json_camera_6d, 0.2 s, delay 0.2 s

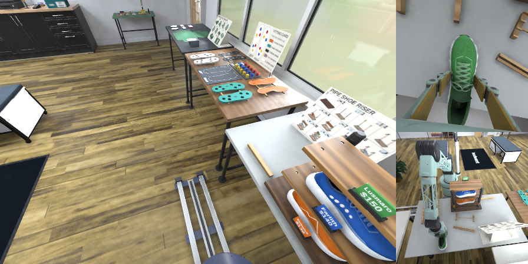R 987 463 460, 1 67 74, -36 -69 63, 75. Base. Head 37 48. Camera 731, 0 -67 -74
{"arm": {"position": [0.987, 0.463, 0.460], "rotation": [-0.933, 0.275, -0.232, -0.359, -0.692, 0.626], "gripper": 0.075}, "base": [0.000, 0.000, 0.000], "head": [0.651, 0.836]}

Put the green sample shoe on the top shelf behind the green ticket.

{"arm": {"position": [0.952, 0.400, 0.417], "rotation": [-0.849, 0.394, -0.351, -0.528, -0.630, 0.569], "gripper": 0.065}, "base": [0.000, 0.000, 0.000], "head": [0.649, 0.837]}
